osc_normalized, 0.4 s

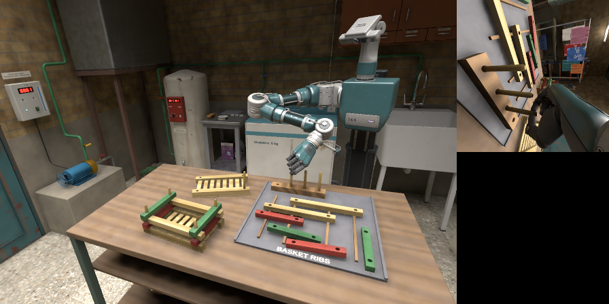R 460 -151 959, 22 -63 -74, 94 33 0, 0, tips 17 34 106, 19 55 108, 7 43 68, -10 41 61, -21 40 55. Base. Camera 1298 237 1427, -71 -60 -38, -62 78 -6

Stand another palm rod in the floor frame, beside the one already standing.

[0.002, -0.002, 0.047, 0.000, 0.000, 0.000, 1.00, 0.000, 0.000, 0.000, 0.000, 0.000, 0.000, 0.000, 0.000, 0.000, 0.000, 0.000, 0.000, 0.003, -0.006, 0.002, 0.000, 0.000, 0.000]
